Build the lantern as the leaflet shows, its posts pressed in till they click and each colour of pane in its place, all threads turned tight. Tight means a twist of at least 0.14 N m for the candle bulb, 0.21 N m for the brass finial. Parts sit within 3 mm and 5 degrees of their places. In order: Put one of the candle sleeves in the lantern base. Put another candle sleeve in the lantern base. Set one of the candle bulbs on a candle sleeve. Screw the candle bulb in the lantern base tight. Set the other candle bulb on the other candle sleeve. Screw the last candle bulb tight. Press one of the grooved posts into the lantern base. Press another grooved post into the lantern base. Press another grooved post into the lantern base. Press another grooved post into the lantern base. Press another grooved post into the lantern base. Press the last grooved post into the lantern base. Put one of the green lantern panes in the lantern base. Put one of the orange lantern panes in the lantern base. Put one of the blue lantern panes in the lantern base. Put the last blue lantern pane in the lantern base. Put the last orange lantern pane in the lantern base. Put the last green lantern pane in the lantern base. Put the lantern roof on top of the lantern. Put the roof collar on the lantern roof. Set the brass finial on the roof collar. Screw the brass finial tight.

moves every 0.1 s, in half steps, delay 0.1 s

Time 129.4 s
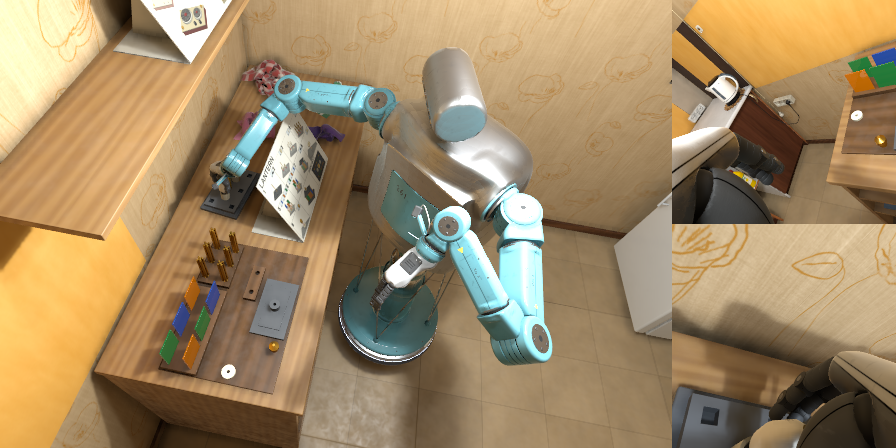C555 R418795498500600500434500575037t515520625i524573626m506573625e481714530 L549721364500600500577500564096t515512623i521394624m504394625e609705329

R502500498498396500500t500501500
R500500500498398500500
R500500500498410500500i500499500
R500500500498422500500
R498498500498448500500
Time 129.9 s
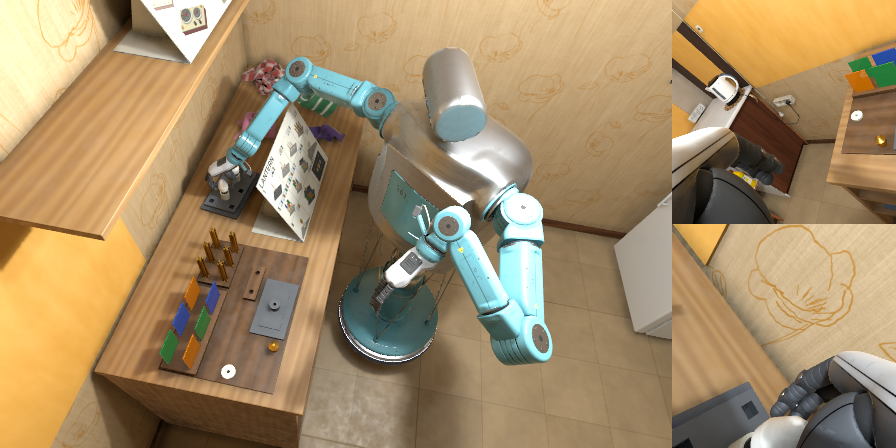C555 R419796498500600501401500487039t515520624i524574625m506573625e488708543 L549721364500600500577500564096t515512623i521394624m504394625e609705329

R496496500498476502500
hold
hold
Rt500501500m500499500
Rt500505500i500496500m500495500
R500500500500502500500t500505500
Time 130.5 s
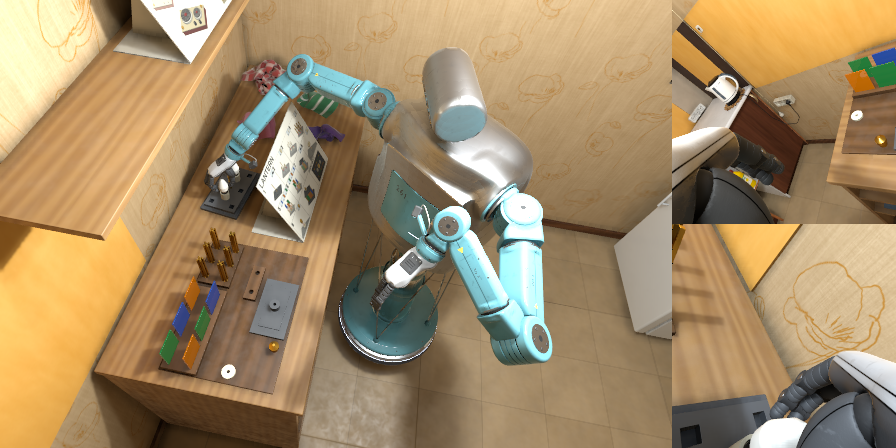C555 R419795498500600500407500464038t515520625i524573625m506573625e489707544 L549721364500600500577500564096t515512623i521394624m504394625e609705329

Rt500505500i500496500m500495500
Rt500500499i500496500m500495500
Rm501500500
Rt500501500i500501501m500499500
R502502500500506500500t501508499i500499500m500497499
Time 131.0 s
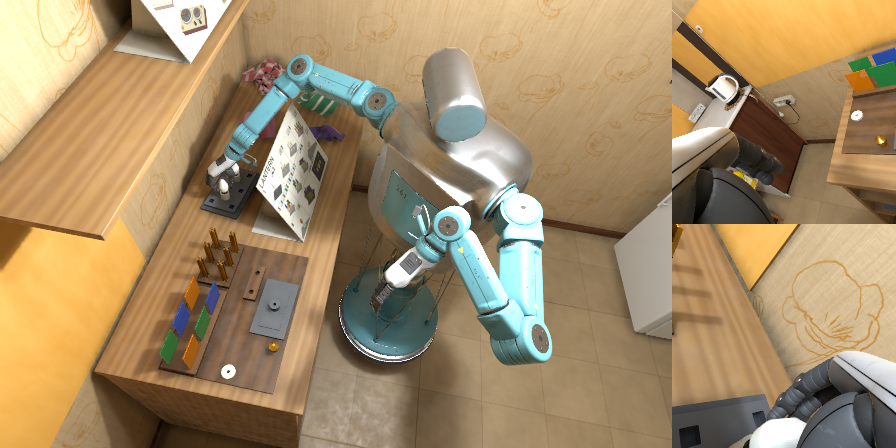C555 R419795498500600500407500465030t515523624i524568625m507568625e489707544 L549721364500600500577500564096t515512623i521394624m504394625e609705329

R502502500500528498500t501514498i499496499m499494498
R500502500500556498500t501517496i499493498m499492497e488502486
R500500500500580500500
R498500500502594502500i499492498m500491497
R498500500500602500500i499493498
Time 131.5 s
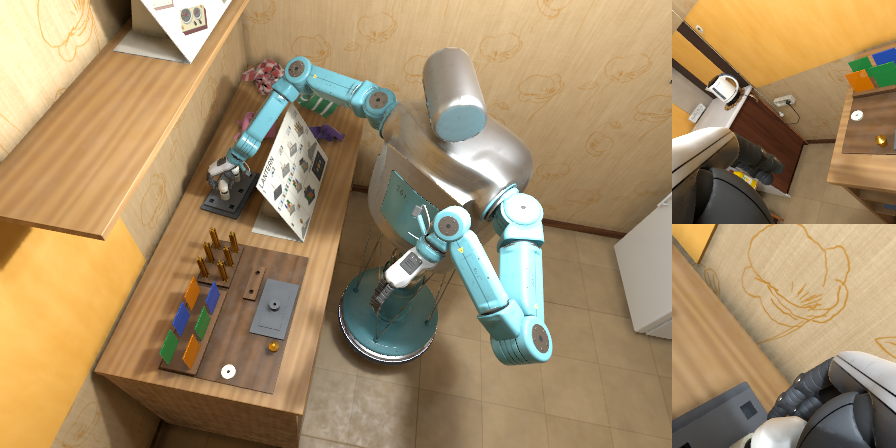C555 R419795498500600500400500507027t515526624i524568625m506567625e487708542 L549721364500600500577500564096t515512623i521394624m504394625e609705329

R498500500500604500500
R498500500500604500500
R498500500502602500500
R500500502502596498500e470524420
R500500502500584498500
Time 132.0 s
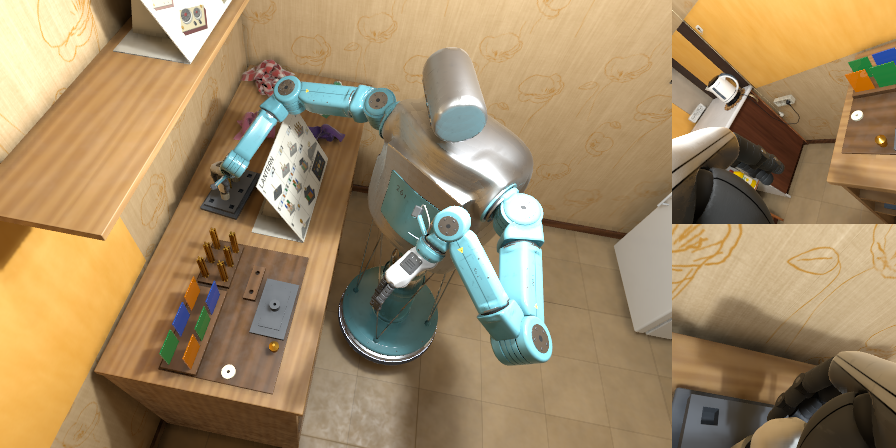C555 R419795498500600500445500583027t514525624i524567625m506567625e480715527 L549721364500600500577500564096t515512623i521394624m504394625e609705329

R500500500500552500500t503517496
hold
Rt503514497i499496499m500494498
Rt502512497i499497499
hold
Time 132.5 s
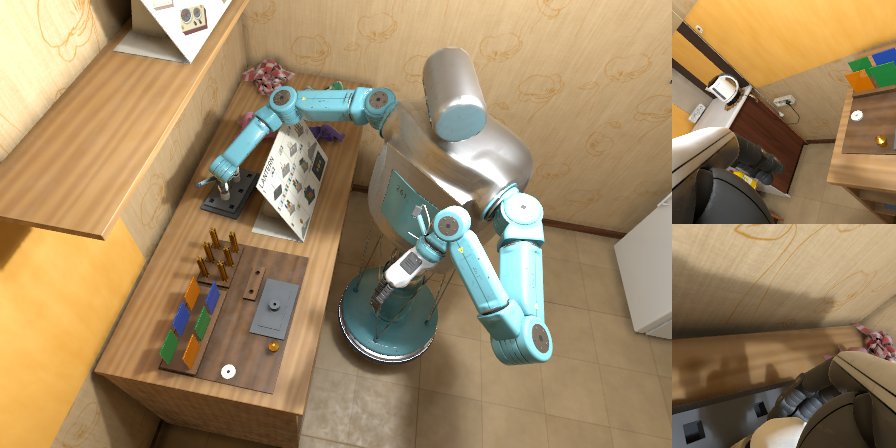C555 R419795498500600499473500596027t515525624i524567625m506567625e477718517 L549721364500600500577500564096t515512623i521394624m504394625e609705329

Rt501506499i500498500m500497499
Rt499500500i500499500m500499500
Rt500499500i500501500m500501500
Rt500499500m500502500
R500500500500484500500t500499500i500502500m500502500
R500500500500458500500t500498500i500503500m500503500
R500500502500430500500t500496500i500503500m500504500
R500500502500412500500m500503500
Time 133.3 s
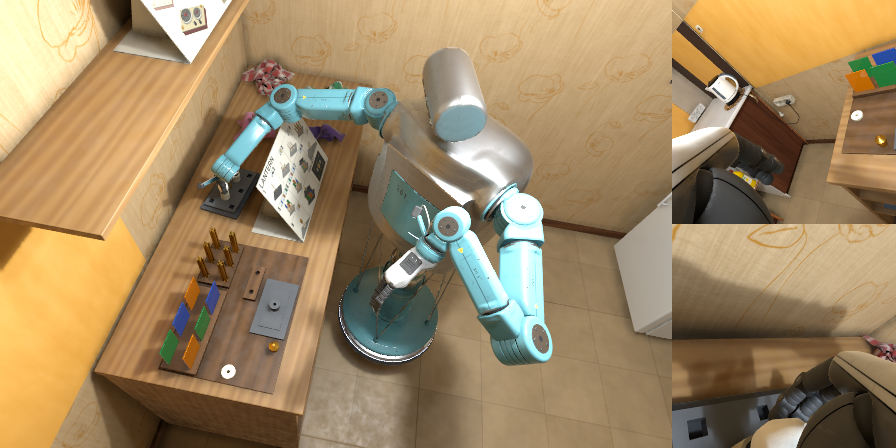C555 R419795498500600500465500594032t515523625i524570625m506569625e478717520 L549721364500600500577500564096t515512623i521394624m504394625e609705329

R502500500500402500500t500498500m500502500
R502500498500398500500i500501500m500501500
R502500498500396500500i500501500m500501500
R502502500498396500500t501500500i500501500
R500500502498404500500
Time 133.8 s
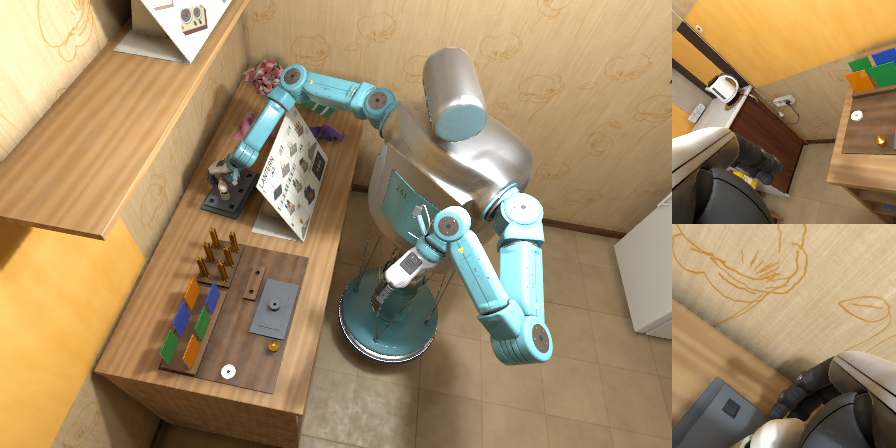C555 R419795498500600501404500530039t515519625i524573625m506573625e485711538 L549721364500600500577500564096t515512623i521394624m504394625e609705329

R500500502498416500500i500501500
R498498500498432500500
R498498500498462502500
hold
hold
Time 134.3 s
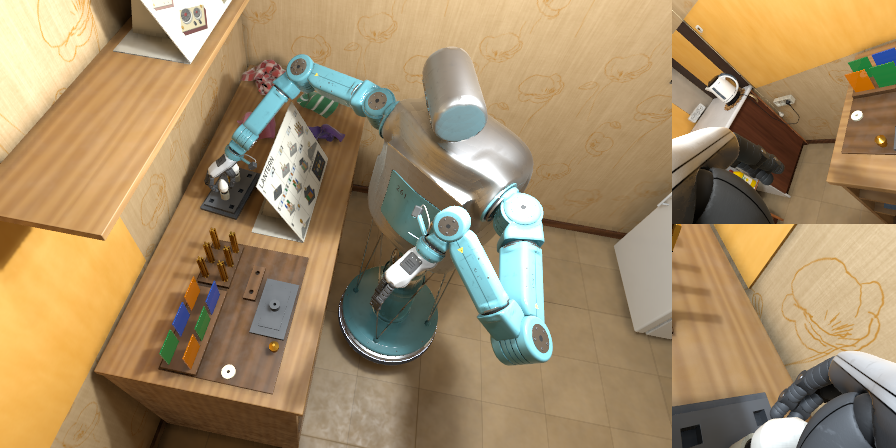C555 R419795498500600500406500465040t515519625i524574625m506574625e489707544 L549721364500600500577500564096t515512623i521394624m504394625e609705329

Rt500502500m500499500
Rt500506500i500496500m500495500
hold
Rt500505500i500496500m500495500
Rt500501500i500496500m500495500
Rt500499500i500496500m500499500
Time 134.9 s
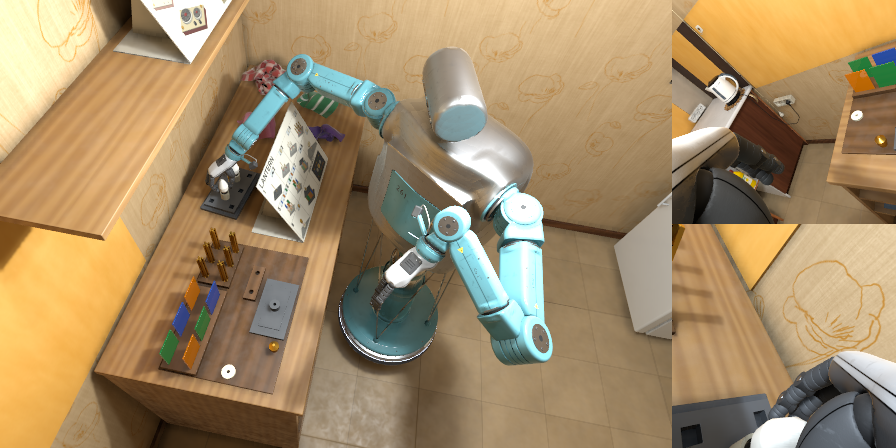C555 R419795498500600500407499464031t515524625i524570625m506569625e489707544 L549721364500600500577500564096t515512623i521394624m504394625e609705329

Ri500496500
R500500500t500507499i500499500m500496499
Rt501517496i499495498m500492497
R500500500500506498500t501520495i499492498m500490497
R500500500500528498500i499492498
R500500500500556500500t502519495i499491498m499490496
R500500500502580500500m499489496e484508478
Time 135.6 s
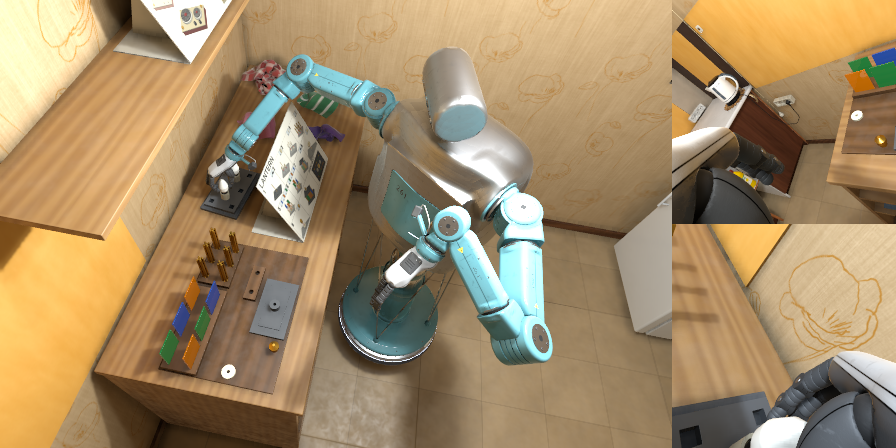C555 R419796498500600500405500468027t515526624i524567625m507567625e489707544 L549721364500600500577500564096t515512623i521394624m504394625e609705329

R500500500500596500500t502521494i498490498
R498500500500602500500t502523493i498489497m500488496
R500500500500604500500t503526491i498488496m500487495
R500500502502604500500
R500500502502602500500e466526422
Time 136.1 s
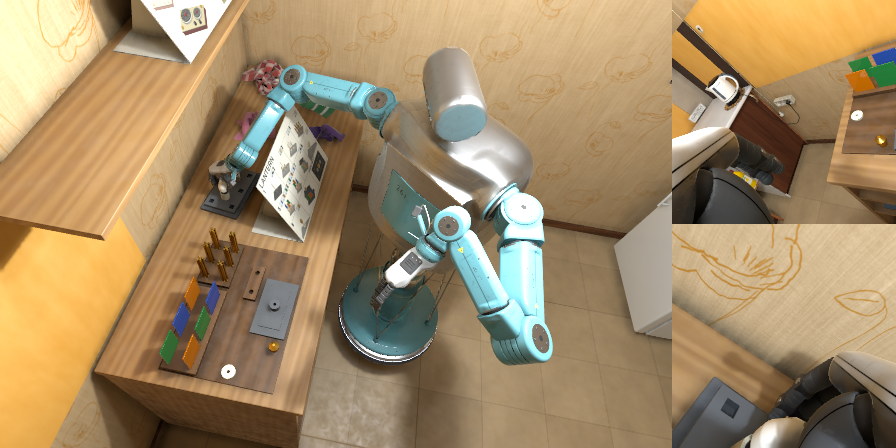C555 R419796498500600499414500551026t515526624i524566625m506567625e483712534 L549721364500600500577500564096t515512623i521394624m504394625e609705329

R500500500502596500500
R500500500500582498500
R500500500500552498500
hold
hold
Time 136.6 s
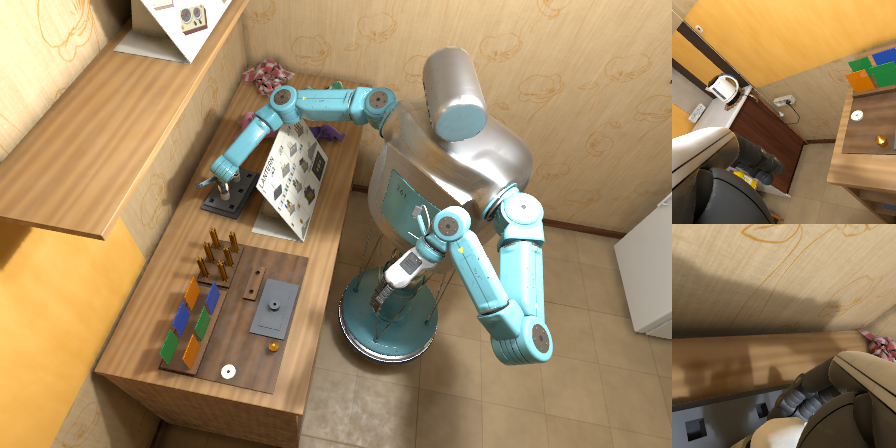C555 R419796498500600500469500595026t515526624i524566625m507567625e477718517 L549721364500600500577500564096t515512623i521394624m504394625e609705329

hold
Rt502514497i499494499m500493498
Rt499500500i500499500m500499500
Rt500499500i500501500m500501500
R500500500500494500500t500499500i500502500m500502500
R500500500500472500500t500499500i500502500m500502500
R500500500500444500500t500498500i500503500m500503500
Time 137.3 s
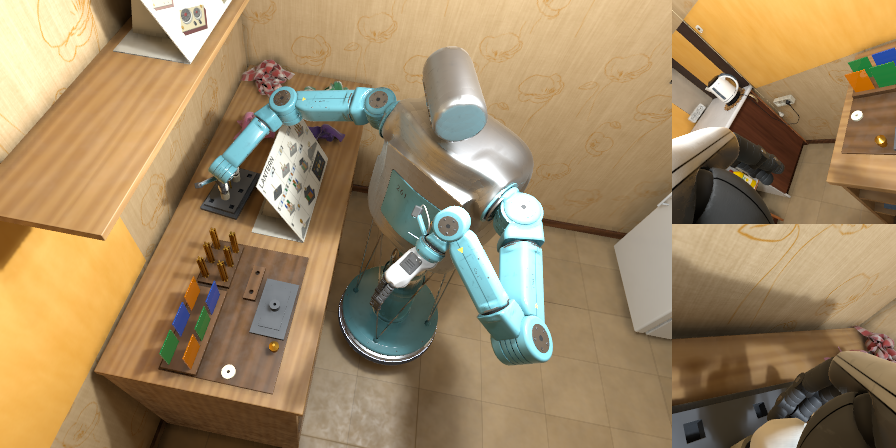C555 R419796498500600500469500595031t514523625i524569625m507569626e477718517 L549721364500600500577500564096t515512623i521394624m504394625e609705329

R500500502500420500500t500495500i500505500m500505500
R500500502498404500500t501497500i500504500
R500500500498398500500
R502500500498396500500
R500500498498396500500
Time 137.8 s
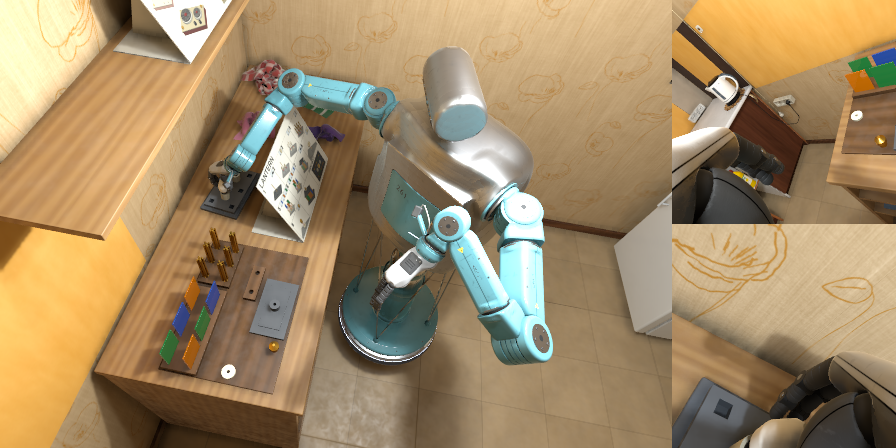C555 R418796498500600500416500554039t515520625i524573625m507574626e483713533 L549721364500600500577500564096t515512623i521394624m504394625e610705329

R500500500498400500500
R500498500498412502500
R500500502498424500500
R498498500500446500500
R496496500498476502500
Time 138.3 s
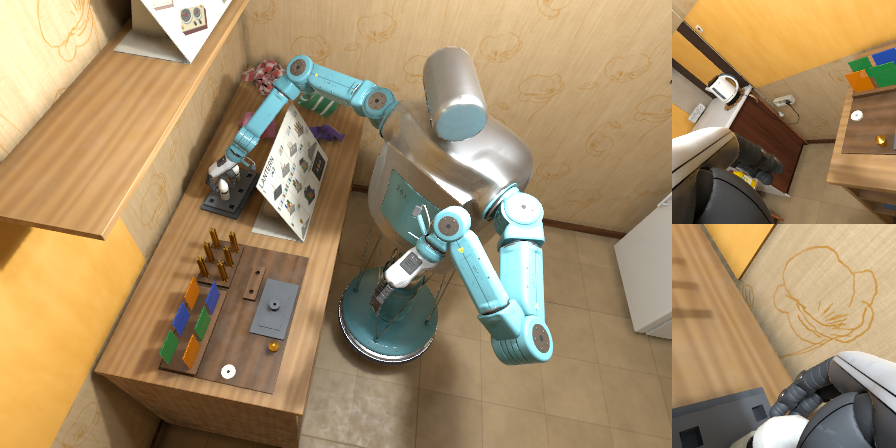C555 R419796498501600500405501470039t515520625i524573625m507574626e489708543 L549721364500600500577500564096t515512623i521394624m504394625e610705329

hold
R500502500500500500500
hold
R500500500t500505499i500497500m500496499
Rt500507499i500496500m500494499
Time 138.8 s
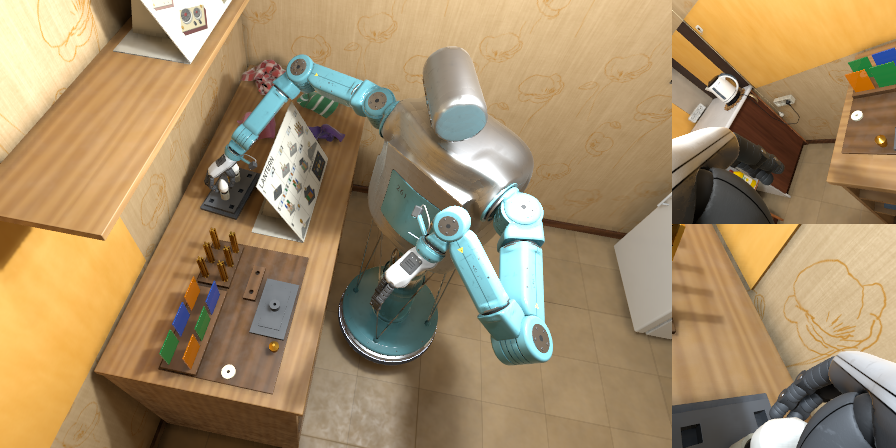C555 R419796498500600500407500464039t515520625i524573625m507574626e489707544 L549721364500600500577500564096t515512623i521394624m504394625e609705329

Rt500506500i500496500
Ri500496500m500495500
Rt500498500i500496500m500501500
Ri500495500m500501500
Rt500508498i499498499m500497499
Rt501518496i499494498m499492498
R500500500500502500500t501516497
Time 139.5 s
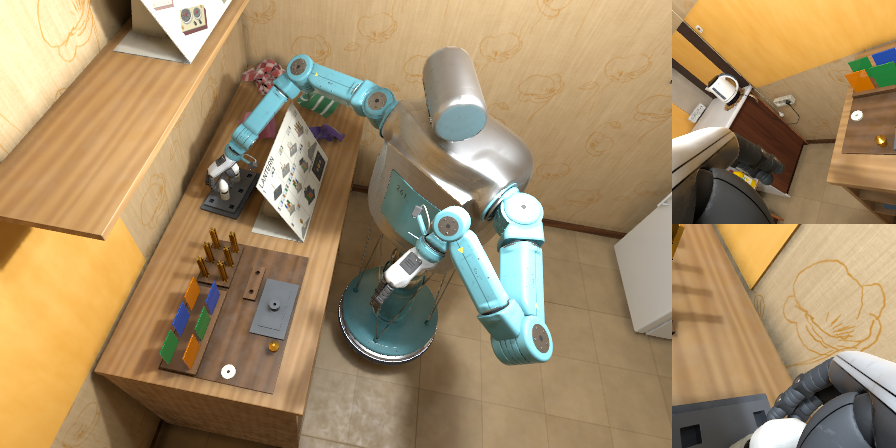C555 R419795498500600500407500464030t515523624i524567625m507569625e489707544 L549721364500600500577500564096t515512623i521394624m504394625e609705329

R500500500t502517496i499492498m499492498
R500500500500506500500t502518495i499491498m500492497
R500502500500526500500t502519495m500491497
R500500500500550500500i498491498
R500500500500572500500t503521494i498490497m500490496e484506480
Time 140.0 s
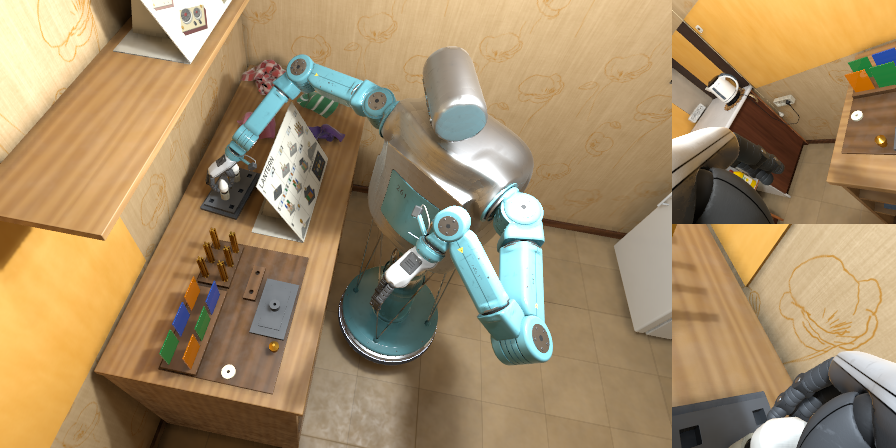C555 R419796498500600500404500472026t514526624i524567625m506567625e489708544 L549721364500600500577500564096t515512623i521394624m504394625e609705329

R498502500500584500500t505523493i498489497m500488496
R498500502500588500500t507525492i498488496m499487495
R500500504500588500500i498489497
R500500504500580500500t510525492
R500500504502570500500
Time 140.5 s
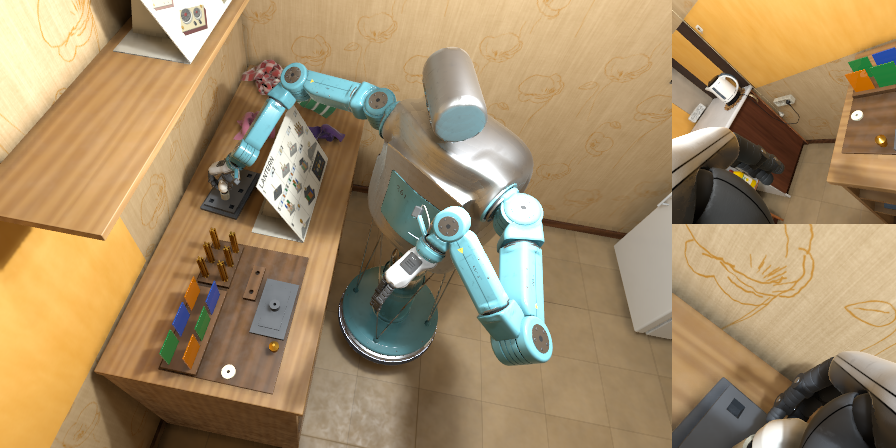C555 R419796498500600499408500540025t508527623i525565625m506568625e484711536 L549721364500600500577500564096t515512623i521394624m504394625e609705329

R500500502502558500500t515525492
R500500500500546500500
R498500498500526500500t516525492i497488496
hold
Rt517524492m500493497
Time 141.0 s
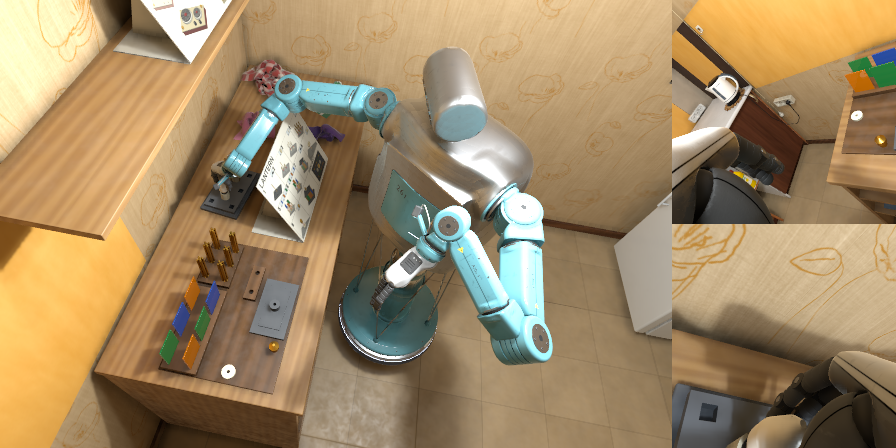C555 R419796499500600500436500577021t507528623i525566625m506563624e480715528 L549721364500600500577500564096t515512623i521394624m504394625e609705329

hold
Rt515524493i497487496m500494498
Rt509511498i498494498m500497499
Rt499500500i500499500m499500500
Rt500499500i500501500m500501500
Rt501499500i500502500m500502500
R498488494t502499500i500503500m500502500
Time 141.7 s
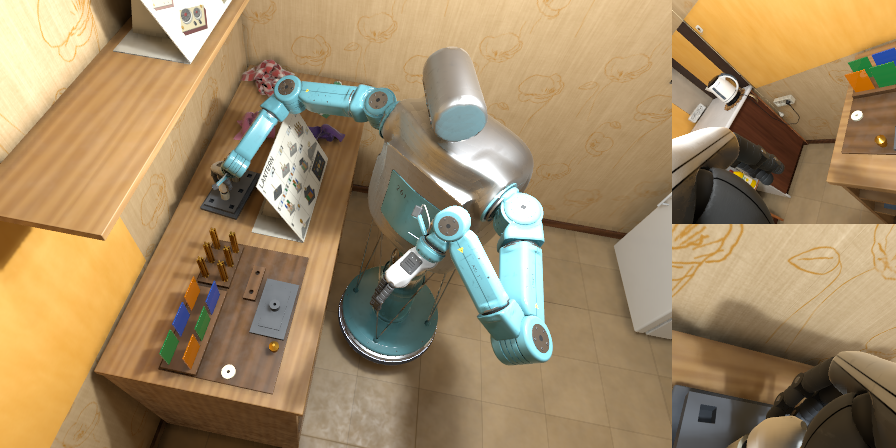C555 R419796499500600500437499577025t505526623i525568625m505564624e480715527 L549721364500600500577500564096t515512623i521394624m504394625e609705329

R498470496t502497500i500503500m500503500
R498456496t505491500i500508500m501510500
R500452498t507491501i499506500m501510501
R500464500t506495501m501507501
R500482500t504499501
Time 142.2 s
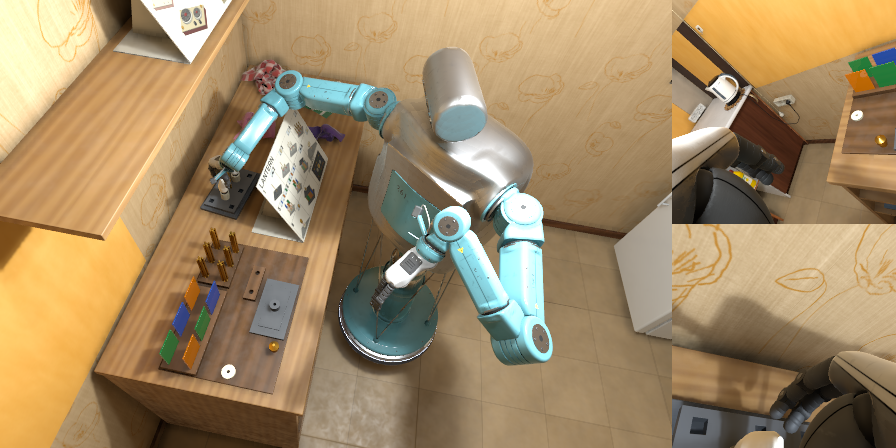C555 R419787498499600500436500577043t512517624i524575625m506575625e480713529 L549721364500600500577500564096t515512623i521394624m504394625e609705329

hold
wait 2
Rt501499500i500503500m500499500
Rt500492501i498510502m499489495
Rt500482501i495520501m499472476
Rt500478500i494521500m499472461
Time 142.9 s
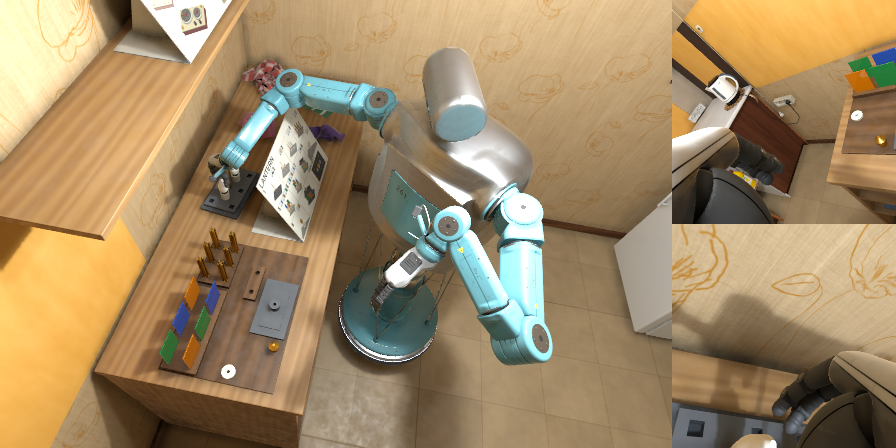C555 R419786498500600500436500577048t515513625i523583627m506568622e481712530 L549721364500600500577500564096t515512623i521394624m504394625e609705329

Rt501479498i494518497m502482460
Rm501496477
Rm500497491
Rt500497499i499502499m500499495
hold
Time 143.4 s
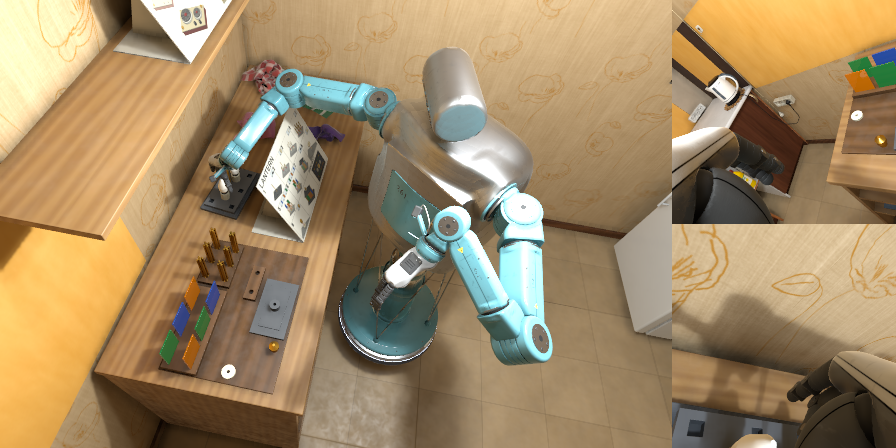C555 R419786498500600500436500577070t515489623i516605624m506543578e481712530 L549721364500600500577500564096t515512623i521394624m504394625e609705329

hold
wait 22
R504490486t500505501i500497501
R510480468t500512502i500492501e492490488
R514468448t500516501i500487501
R518460438t500513501
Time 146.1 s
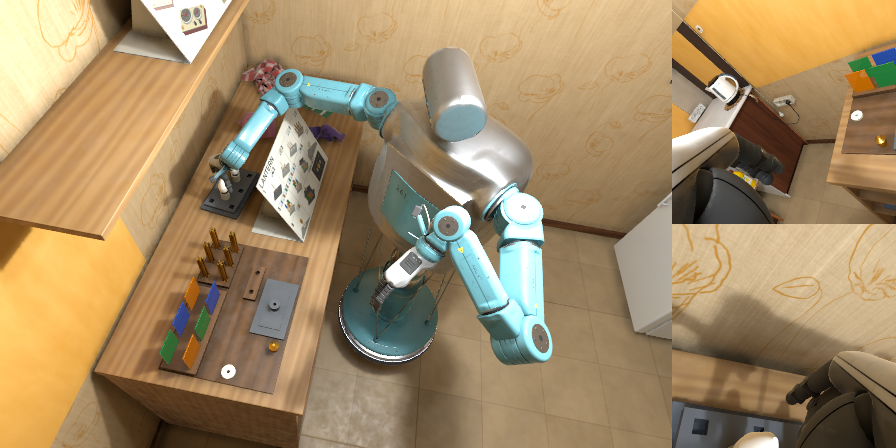C555 R420784495500600500436500577063t516493624i516600626m506543574e480711529 L549721364500600500577500564096t515512623i521394624m504394625e609705329

R522454432500498498500t500511500
R522454428500494498500t499512500i499494499
R522456426500486500500t500512500i500490500
R524462424500476500500t500510500i500489500
R524468424500472500500t500509500i500489500
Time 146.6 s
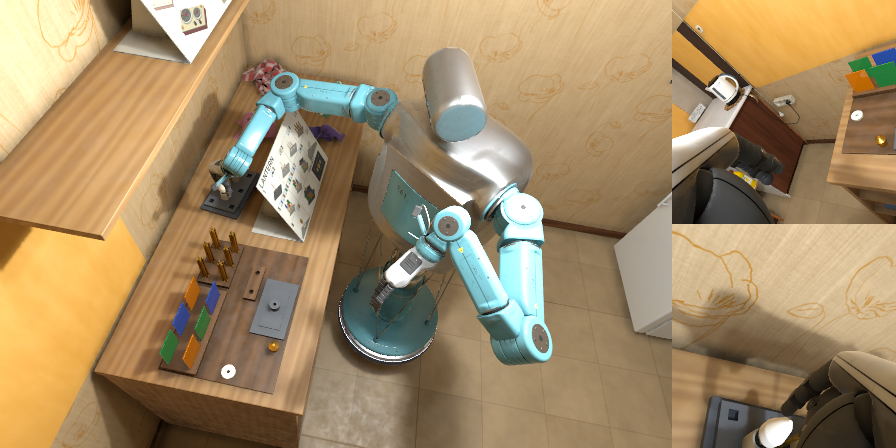C555 R425773478500600500432500574035t515513625i515584626m506543574e477710522 L549721364500600500577500564096t515512623i521394624m504394625e609705329

R524474422500470500500t500508500i500489500
R522480420500468500500t500504499i500493499m500500499
R524486422500468500500t500499500i500497500m500501500e490494464
R522494428500470498500t500502499i500496499
R522504432500470498500t501511498i501488498m500500498
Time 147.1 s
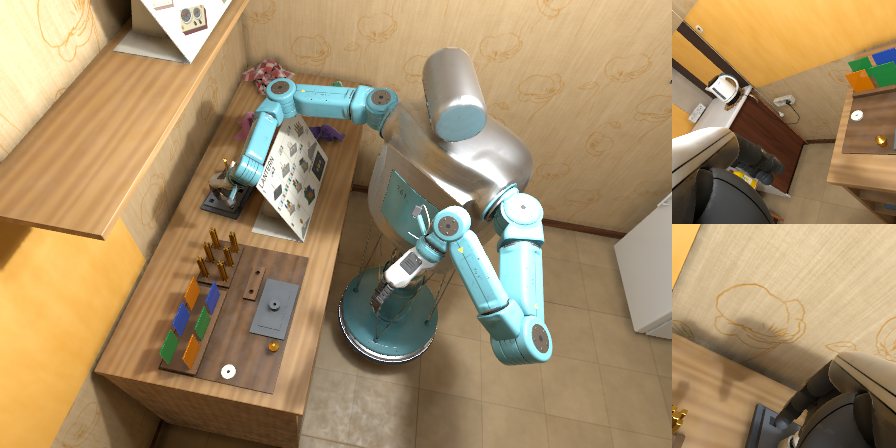C555 R431766457499600500415499553020t515523624i515571625m506543574e474709514 L549721364500600500577500564096t515512623i521394624m504394625e609705329

R518516442500468500500t500501500i500499500m500499500
R516526452500468500500t500504500i500497500
R512538464498470500500t499496501i499505501m500500501
R508546472498474500500
R504546484500482500500
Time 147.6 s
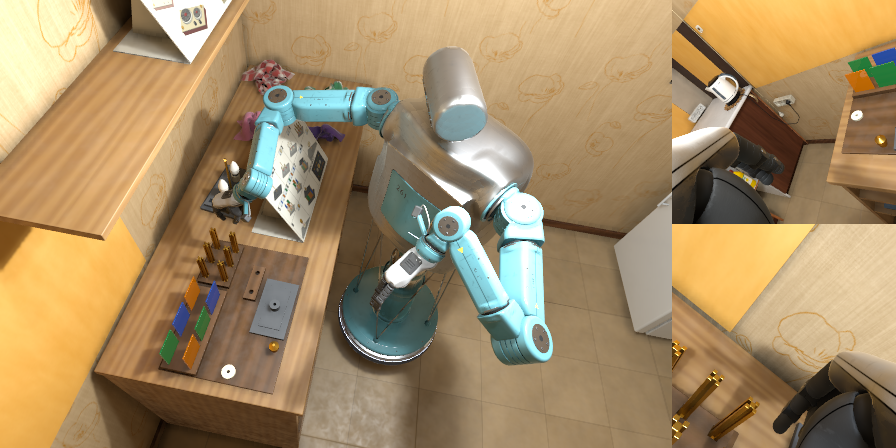C555 R435771443500600500404500527012t515527624i516566625m506543574e473711508 L549721364500600500577500564096t515512623i521394624m504394625e609705329

R502538492500490500500
R502524498
hold
hold
hold
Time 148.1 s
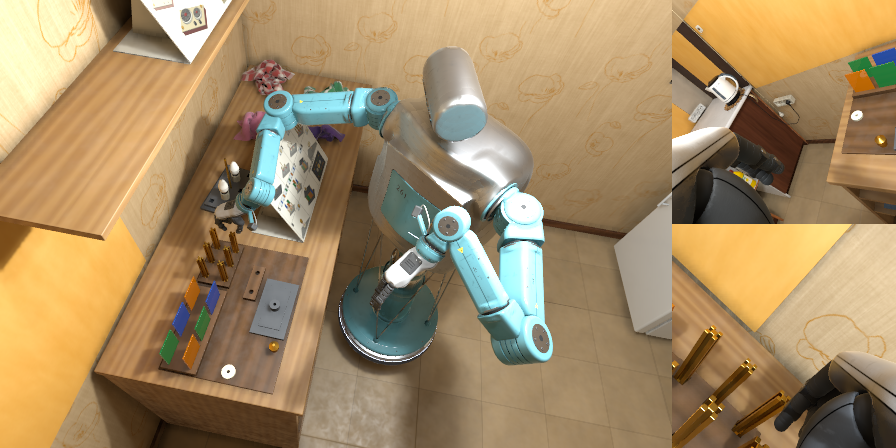C555 R436779441500600500402500519016t515525624i515569625m506543574e474715507 L549721364500600500577500564096t515512623i521394624m504394625e609705329

R498512500
R496524500e500504496
R498532500e500506494
R498528500
R500528500
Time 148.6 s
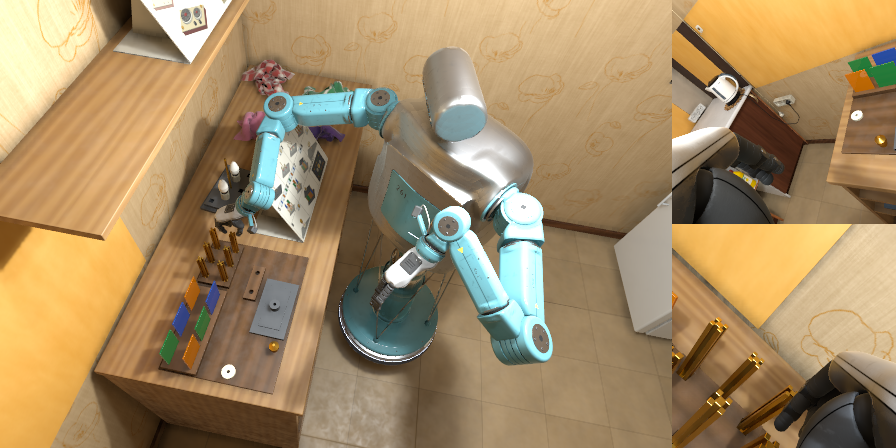C555 R436784441500600500402500519016t515525624i515569625m506543574e474715506 L549721364500600500577500564096t515512623i521394624m504394625e609705329

R500524500
R500516500
hold
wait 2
Rt500506500i500495500
hold
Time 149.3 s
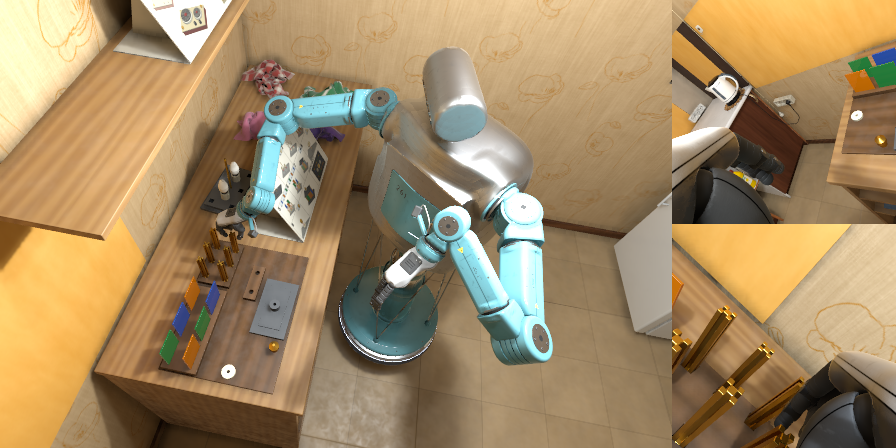C555 R436788441500600500402500519016t515525624i515569625m506543574e474718505 L549721364500600500577500564096t515512623i521394624m504394625e609705329

Ri500495500
R500498500t500504500i500495500
Rt500504500i500495500
Rt500504500i501494500
Rt500502500i501494500
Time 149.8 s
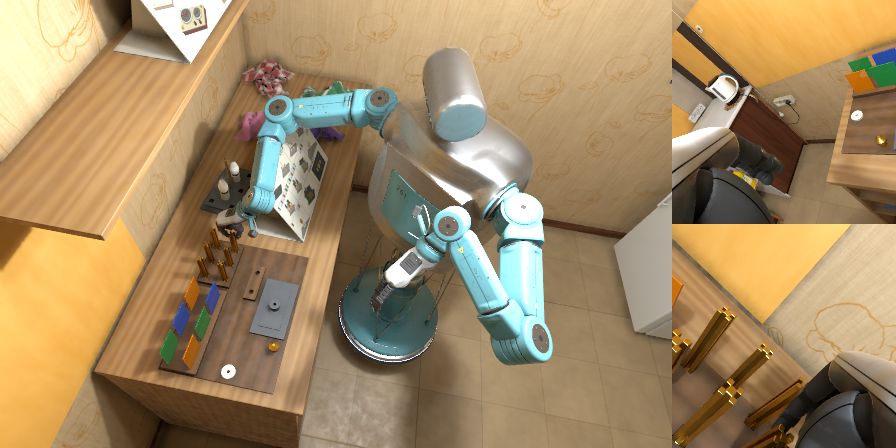C555 R436788441500600500402500519005t515532624i515561626m506543574e474718505 L549721364500600500577500564096t515512623i521394624m504394625e609705329

Rt500503499i500496499
Rt501508497i501493497m500500498
Rt501512496i501491496m500500497
Rm500500497
R500498500i502490497m500500497
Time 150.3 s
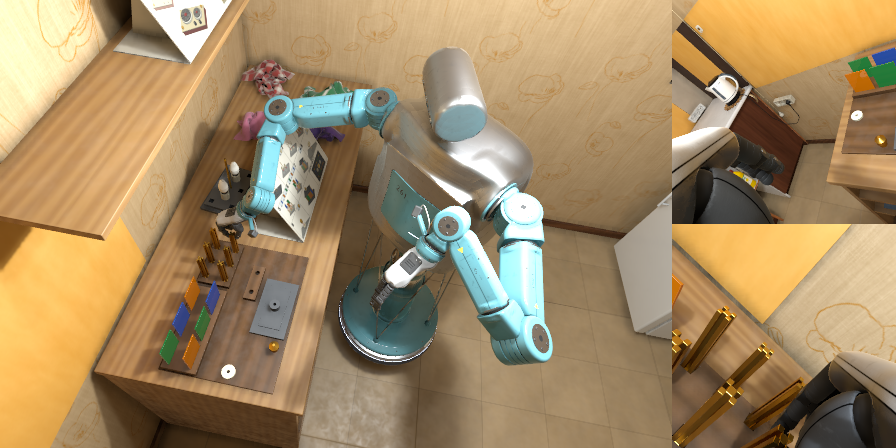C555 R436788441500600500402500519003t515533624i516559625m506544573e474718505 L549721364500600500577500564096t515512623i521394624m504394625e609705329

R500482500m500500497
R500462500498502500500m500500497
R500448504498508500500
R502442510500516500500m500500497
R504448514502526500500
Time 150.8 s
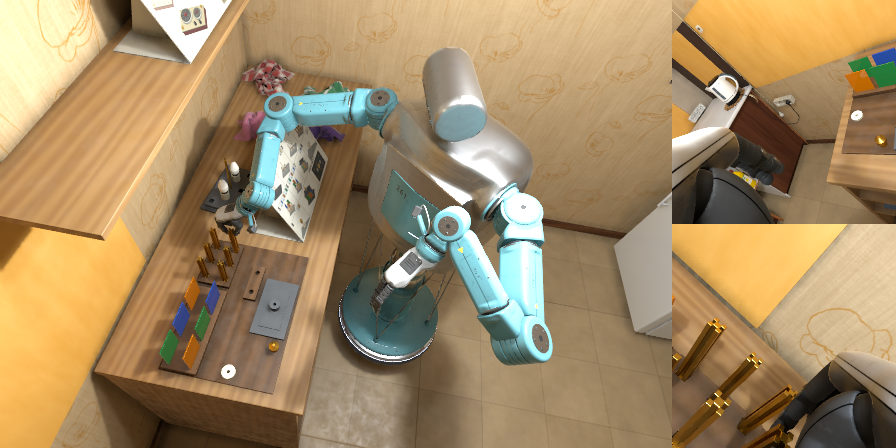C555 R436781441500600499402500521003t515534624i516559626m506544568e474715506 L549721364500600500577500564096t515512623i521394624m504394625e609705329

R504456518502534500500
R504466524500540500500m500500497e496484492
R504470530500540500500
R506472536500540500500
R508474540502540500500m500501499
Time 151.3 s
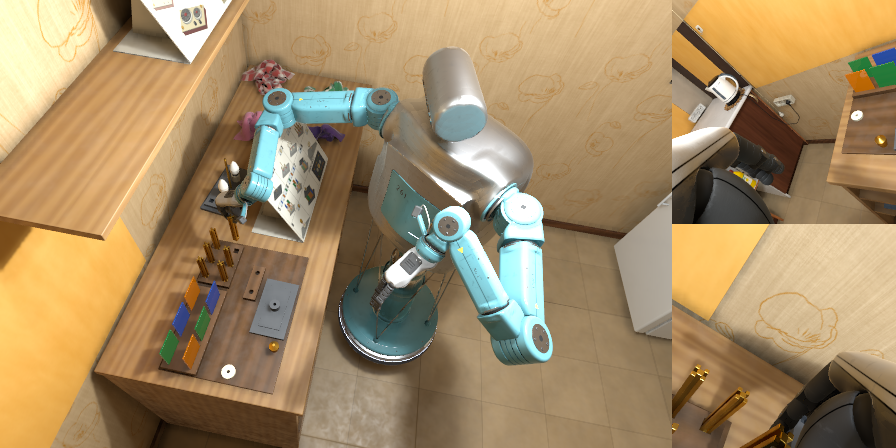C555 R437771446500600499411500546003t515534624i516559626m506544565e473711506 L549721364500600500577500564096t515512623i521394624m504394625e609705329

R508476544502540500500
R508476548502540500500
R508478556500540500500e502488522
R510480560500538500500e502476528
R510482564502540500500e502468530
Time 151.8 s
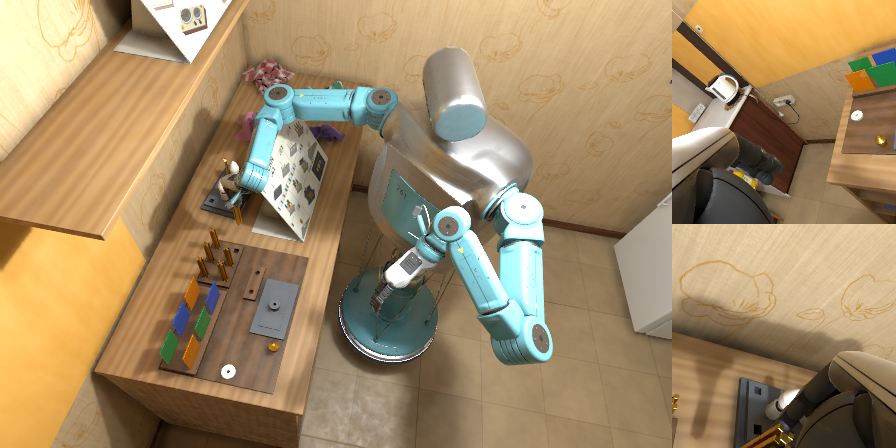C555 R439764459499600500436500577003t515534624i516559626m506545563e473710510 L549721364500600500577500564096t515512623i521394624m504394625e609705329

R510484566502540498500e504466532
R508484566502540498500e506470532
R504482566500540500500e508478532
R500484566500540500500t502510497e510478534
R496484568502540500500e510476532
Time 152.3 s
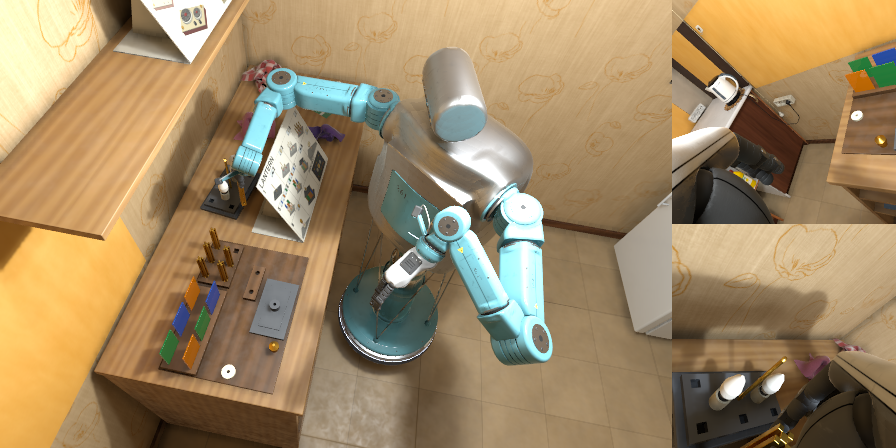C555 R441760476499600500467499594003t515534624i516559626m506545563e474702518 L549721364500600500577500564096t515512623i521394624m504394625e609705329

R492482566502538498500e510474528
R490482564502538498500e512476528
R486482562500540500500e510476522
R482484564500540500500e506480516
R474482568502538500500e506482514
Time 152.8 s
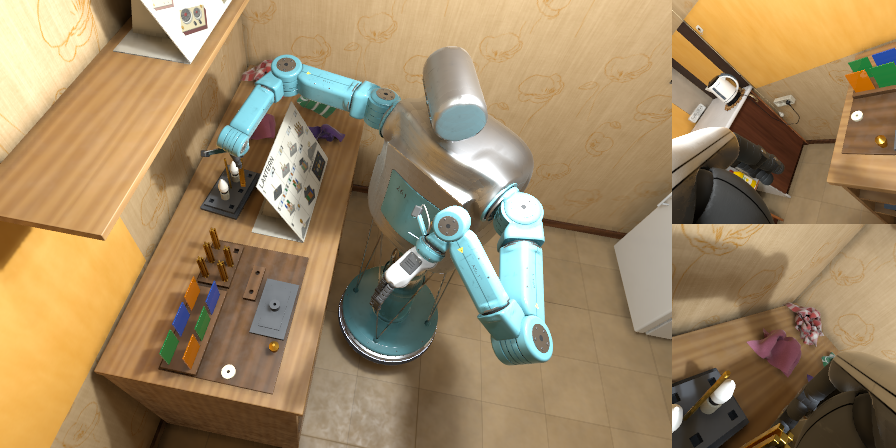C555 R439755493500600501502499600003t516534624i516559626m506545563e477696526 L549721364500600500577500564096t515512623i521394624m504394625e610705329

R466480576502536500500e508484518
R458480584500528500500e508490516
R450484592500516500500e508498514
R444504592502506500500e506506508
R446530588e500510500
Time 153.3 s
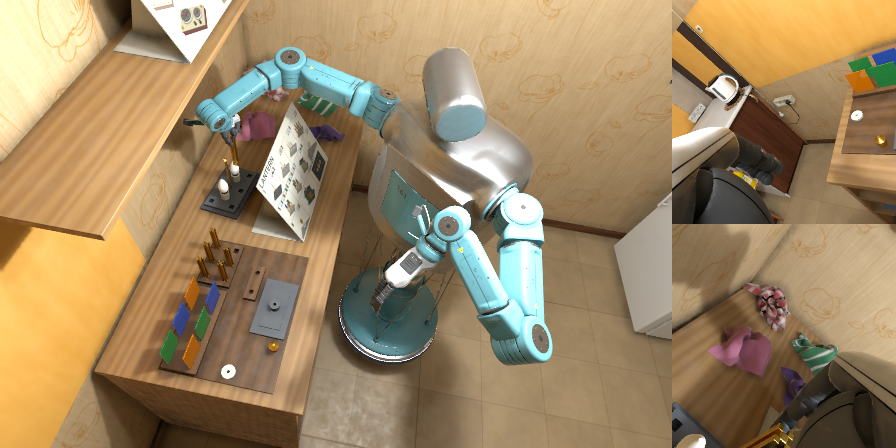C555 R431751511501600501528499596003t516534624i516559626m506545563e479693530 L549721364500600500577500564096t515512623i521394624m504394625e609705329

R456562570
R466586552
R478600532
R488600518
R494582508
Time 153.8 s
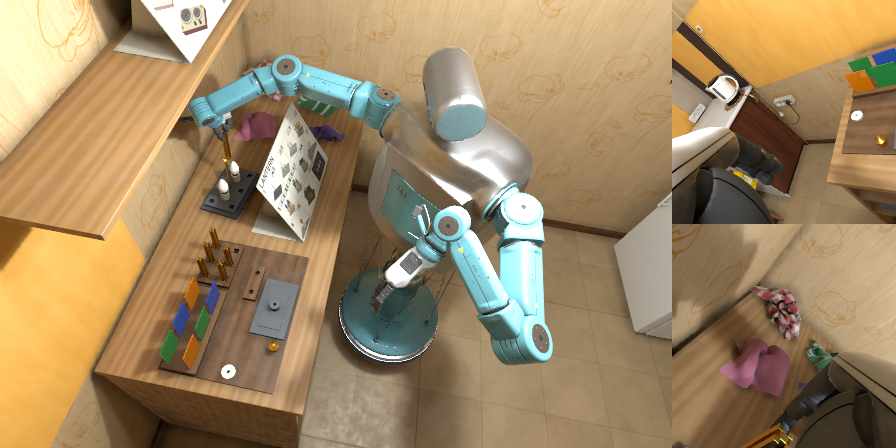C555 R419767530501600502530498595003t516534624i516559626m506545563e477699526 L549721364500600500577500564096t515512623i521394624m504394625e609705329

R498558502500500502500
R500530498
hold
hold
hold
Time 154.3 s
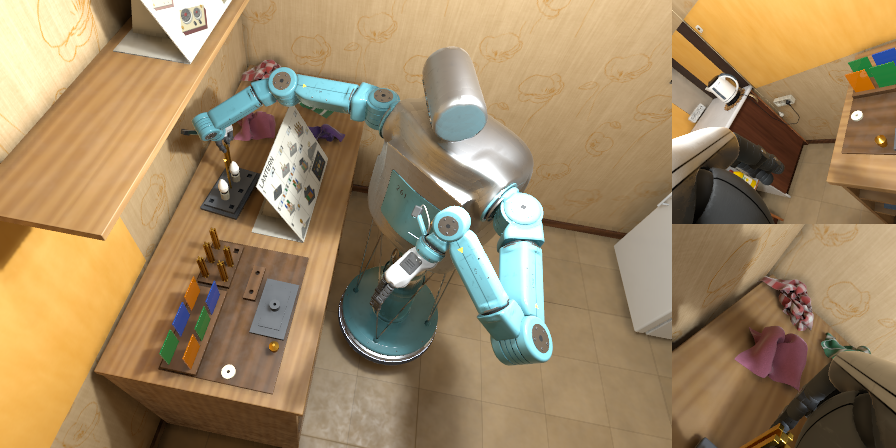C555 R419780531501600502530498595003t516534624i516559626m506545563e476705522 L549721364500600500577500564096t515512623i521394624m504394625e609705329

R500502500502504498500
R502504500502508498500
R502506498
R500506500
R500508500
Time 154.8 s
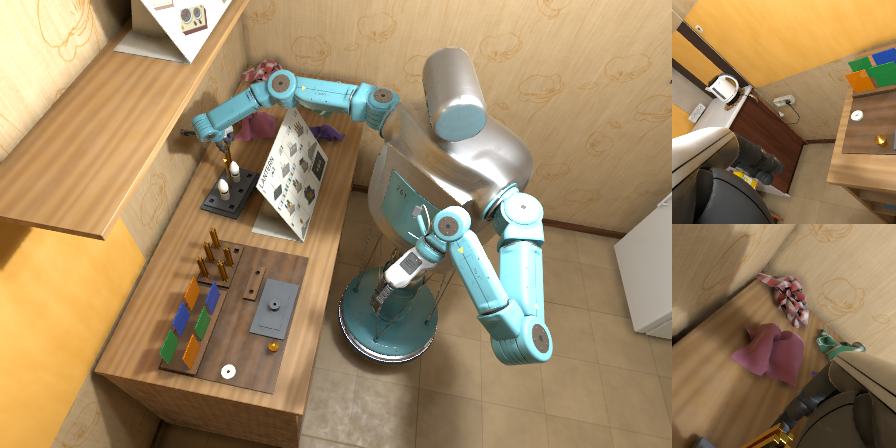C555 R419781531502600502533497594003t516534624i516559626m506545563e476706520 L549721364500600500577500564096t515512623i521394624m504394625e609705329

R500510500
R500508500
R500508500
R500508500
R500508500
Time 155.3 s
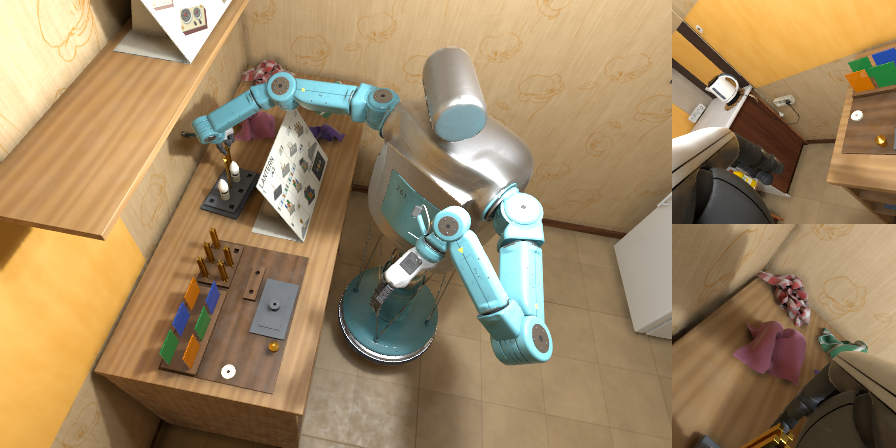C555 R419783531501600503533497594003t516534624i516559626m506545563e475707520 L549721364500600500577500564096t515512623i521394624m504394625e609705329

hold
R500502500
hold
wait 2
R500506500t503516495i503483493
R500514500t504525490i504475488m500500501
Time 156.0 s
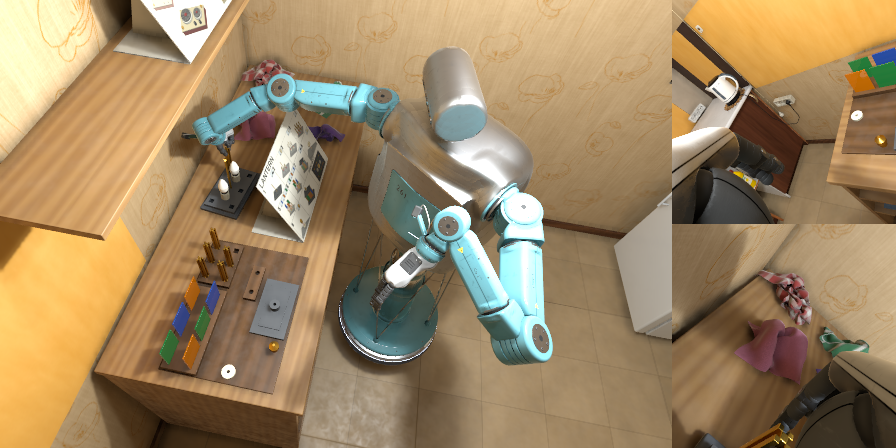C555 R419784531501600502533497594003t516534624i516559626m506545563e475708519 L549721364500600500577500564096t515512623i521394624m504394625e609705329

R500520500t504526490i504474488
R500520500m500500499
R500524500m500500499
R500530500500500498500
R500528500t503526489
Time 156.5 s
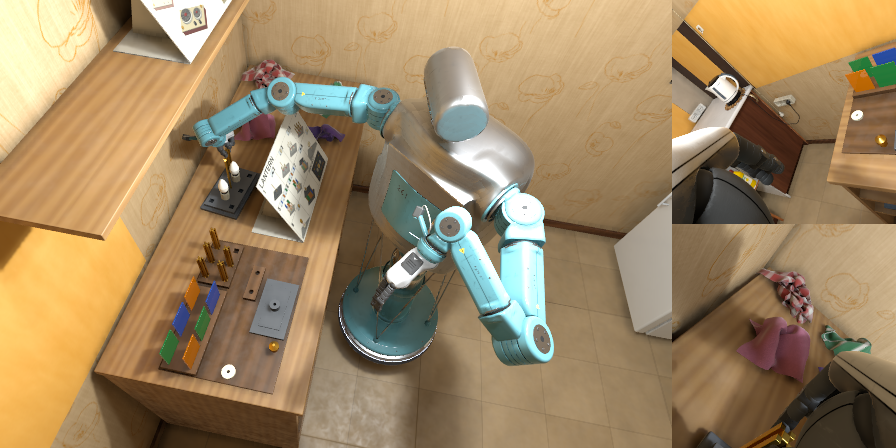C555 R419786531501600503533497594002t516534624i516558625m506545563e475710517 L550721364500600500577500564096t515512623i521394624m504394625e609705329

hold
hold
R502516500
R502506500
R502498500
